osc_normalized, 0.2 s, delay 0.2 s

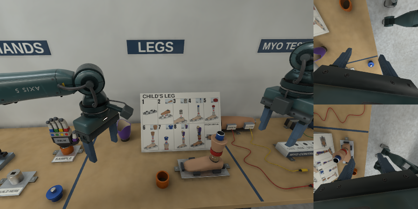R 499 -250 307, -1 0 -100, -84 -54 1, 64. L 406 229 257, -1 1 -100, -97 25 1, 77. Base. Camera 119 17 571, 87 16 -47, 19 -98 0

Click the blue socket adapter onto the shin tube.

[0.000, 0.000, 0.000, 0.000, 0.000, 0.000, -0.17, -0.055, 0.283, -0.191, -0.006, -0.002, -0.014, -0.40, 0.000, 0.000, 0.000]
